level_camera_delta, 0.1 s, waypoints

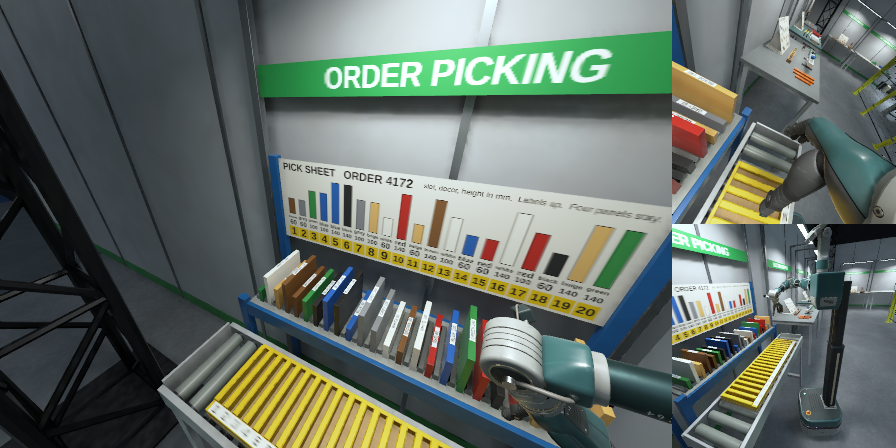R 354 500 200, 10 99 14, 85 -1 -53, 96, tips 15 -12 123, 21 106 124, 4 106 125, -13 107 122, -28 104 102. Base. Head 8 27. Camera 1615, 0 46 89, 100 1 0

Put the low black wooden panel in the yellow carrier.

R500500499501500501500t500500500i500500500m500500500r500500500l500500500 B514481530
